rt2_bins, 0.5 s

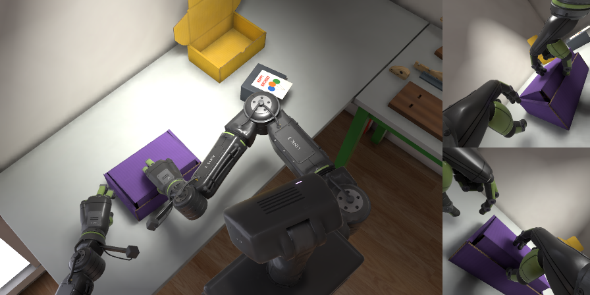R 467 15 99, 37 -14 -92, 93 4 36, 49, tips 14 17 124, 24 81 125, 6 80 125, -10 41 61, -22 40 55. L 492 160 101, 46 -34 -82, -65 51 -57, 39, tips 14 -18 124, 23 -67 124, 6 -76 125, -10 -40 66, -21 -39 60. Base. Camera -94 256 1234, 40 -34 -85, -64 -77 0

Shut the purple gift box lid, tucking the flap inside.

0 124 128 115 129 155 128 111 128 124 128 129 131 128 128 131 129 128 128 131 127 129 130 128 128 129 128 128 128 141 128 128 128 129 124 128 128 128 128 128 128 128 128 128 128 128 128 128
